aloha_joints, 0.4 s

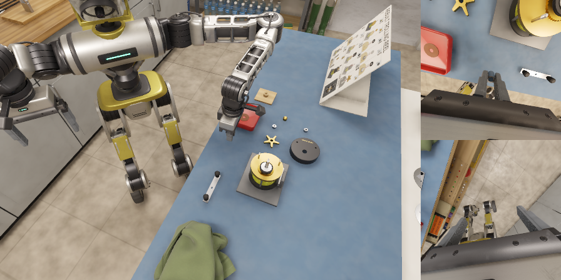R joints 139 52 -109 114 -55 97 -121, 344 -211 309, 0 0 -100, 0 -100 0, 110. L joints 99 68 -104 120 90 -83 98, 372 277 101, 0 0 -100, 73 -69 0, 15. Torso joints 373. Base. Camera 862 25 793, -57 21 -79, 36 93 -2
[1.723, 1.183, -1.807, 2.097, 1.573, -1.456, 1.719, 0.14, 2.426, 0.916, -1.910, 1.998, -0.968, 1.696, -2.110, 1.00, 0.373, 0.000, 0.000, 0.000]

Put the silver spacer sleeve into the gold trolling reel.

[1.847, 1.106, -1.733, 1.897, 1.717, -1.610, 1.604, 0.10, 2.424, 0.917, -1.911, 2.001, -0.971, 1.692, -2.109, 1.00, 0.374, 0.000, 0.000, 0.000]
